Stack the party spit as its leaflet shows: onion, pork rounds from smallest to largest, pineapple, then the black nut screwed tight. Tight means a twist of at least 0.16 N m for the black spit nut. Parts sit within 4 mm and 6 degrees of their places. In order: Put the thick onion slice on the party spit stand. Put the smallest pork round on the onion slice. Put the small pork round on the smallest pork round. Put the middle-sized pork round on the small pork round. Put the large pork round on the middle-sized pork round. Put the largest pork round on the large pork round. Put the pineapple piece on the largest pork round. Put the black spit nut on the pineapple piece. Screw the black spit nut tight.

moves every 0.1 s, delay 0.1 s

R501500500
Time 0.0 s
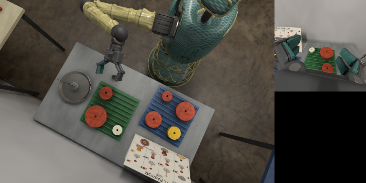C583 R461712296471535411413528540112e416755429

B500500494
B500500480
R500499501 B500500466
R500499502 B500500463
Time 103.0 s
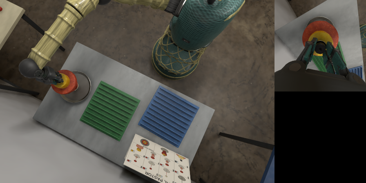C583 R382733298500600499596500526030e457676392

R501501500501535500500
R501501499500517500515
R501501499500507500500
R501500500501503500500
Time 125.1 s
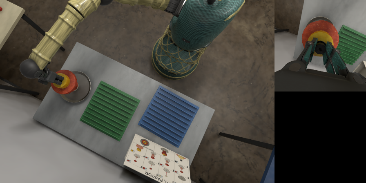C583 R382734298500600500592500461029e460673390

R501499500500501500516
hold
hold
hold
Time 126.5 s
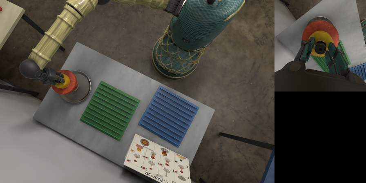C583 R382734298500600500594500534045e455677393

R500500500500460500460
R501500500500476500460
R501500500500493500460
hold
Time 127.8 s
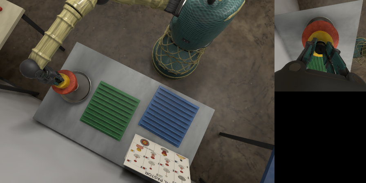C583 R382734298500600500579500562029e454678395

R501499500500522500500
R501499499500517500500
hold
hold
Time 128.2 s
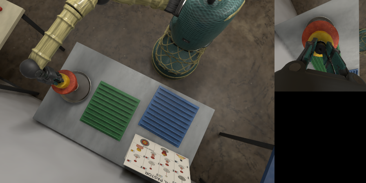C583 R382734298500600500590500544029e455677394

R501499500500512500500
R501499500500520500500
R501499500500515500500
R501499500500507500500
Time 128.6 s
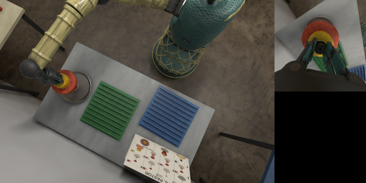C583 R382734298500600500595500530030e456677394

hold
hold
R501499500500501500531
R501498500500499500500
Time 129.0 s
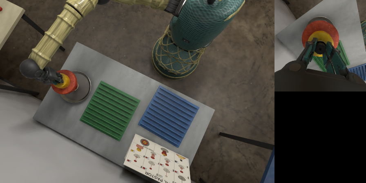C583 R382734298500600500596500529029e456677394

hold
R501496500500501500522
R501486500
R503475501500500500516
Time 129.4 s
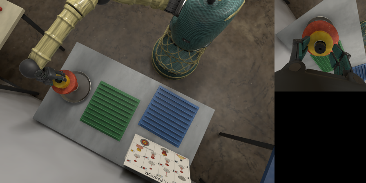C583 R382732298500600500596500529075e456677394

R512471508
R522472516500500500514
R531474524
R534476527500500500507
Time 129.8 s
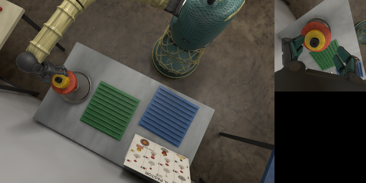C583 R388721303500600499596500529099e458671399

R530482523
R522487516e510484522
R511494508
hold
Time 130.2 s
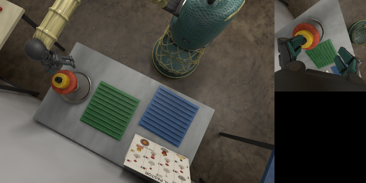C583 R399714311499600499596501529104e463660414

hold
hold
hold
hold
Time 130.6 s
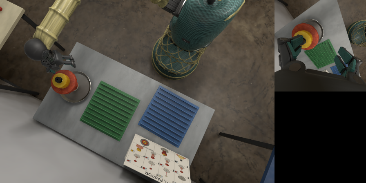C583 R399714312500600499596500529104e463660414

hold
hold
hold
hold
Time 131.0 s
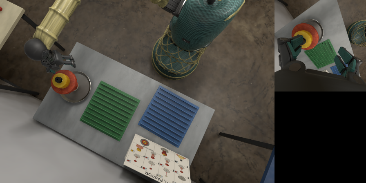C583 R399714312500600499596500530104e463660414

hold
hold
hold
hold
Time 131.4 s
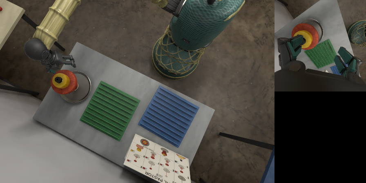C583 R399714312500600499596500530104e463660414

done
